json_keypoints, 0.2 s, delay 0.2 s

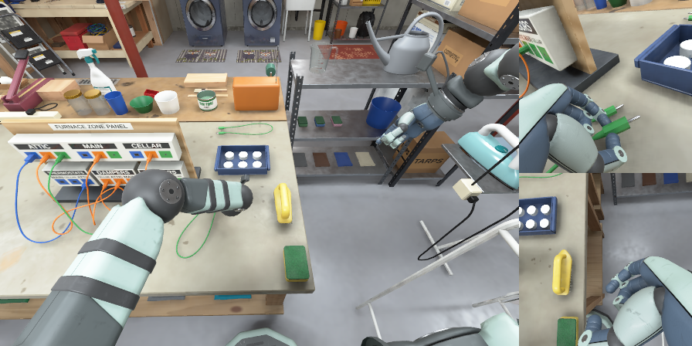R 461 -333 350, -19 80 -57, 59 -37 -72, 20, tips 14 17 91, 14 62 92, 5 37 62, -8 34 55. L 612 45 24, 47 -27 -84, -51 -86 -1, 4, tips 15 -27 90, 16 -47 92, 5 -38 53, -8 -36 47. Base. Head -8 49. Camera 132 -14 675, 65 -10 -75, -15 -99 0
{"right": {"points": [484.6, -429.5, 418.6, 449.7, -326.2, 364.7, 473.1, -340.8, 336.2], "thumb": [13.6, 17.1, 90.5], "index": [13.5, 62.2, 91.8], "middle": [5.2, 36.7, 62.2], "ring": [-8.5, 33.6, 55.5]}, "left": {"points": [556.5, 77.9, 125.3, 606.4, 35.2, 24.2, 618.4, 55.4, 24.3], "thumb": [14.6, -26.5, 90.1], "index": [15.8, -47.3, 91.7], "middle": [5.4, -38.0, 53.5], "ring": [-8.3, -35.8, 47.1]}, "base": [0.0, 0.0, 0.000], "head": [-0.147, 0.849]}

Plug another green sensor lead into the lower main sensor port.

{"right": {"points": [484.6, -429.5, 418.6, 449.7, -326.2, 364.7, 473.2, -341.0, 336.1], "thumb": [13.5, 17.0, 90.5], "index": [13.2, 62.2, 91.7], "middle": [5.2, 36.7, 62.3], "ring": [-8.5, 33.5, 56.2]}, "left": {"points": [556.0, 78.1, 127.5, 606.8, 36.9, 26.4, 617.1, 54.1, 26.6], "thumb": [15.1, -31.1, 88.0], "index": [16.5, -43.0, 89.3], "middle": [5.5, -37.7, 52.8], "ring": [-8.2, -35.0, 47.6]}, "base": [0.0, 0.2, 0.000]}
